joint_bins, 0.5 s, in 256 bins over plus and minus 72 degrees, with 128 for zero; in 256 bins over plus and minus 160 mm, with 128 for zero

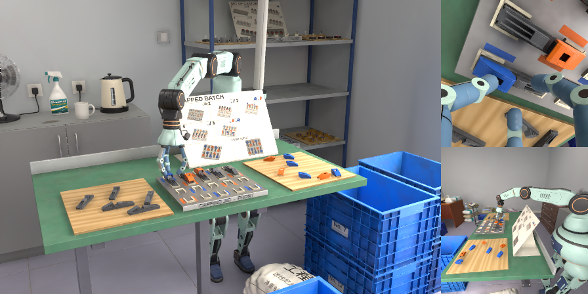R joints 41 75 30 4 62 -43, 554 -497 66, 12 -10 -99, 99 1 12, 42, tips 0 -29 147, 25 14 147, -25 15 147. Torso joints 311. Base. Camera 1990 -950 603, -87 39 -29, 42 91 -1

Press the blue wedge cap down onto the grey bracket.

128 135 119 128 130 128 75 128 128 128 128 128 128 128 128 128 128 128 128 128
